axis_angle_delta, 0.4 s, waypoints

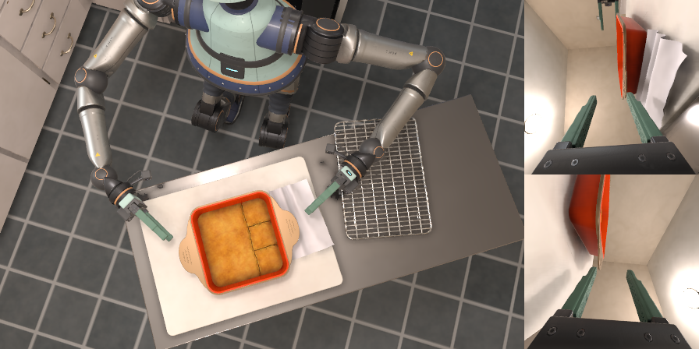R 652 -20 93, 44 90 1, -1 0 100, 56. L 478 324 97, 86 -51 1, 0 -2 -100, 56. Camera 631 234 1251, -17 -5 -98, -28 96 0

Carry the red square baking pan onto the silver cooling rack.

right position: 1.4 2.8 -1.7
left position: 2.6 -1.8 -1.8; rotation: -0.12 -0.10 -0.99 2.7
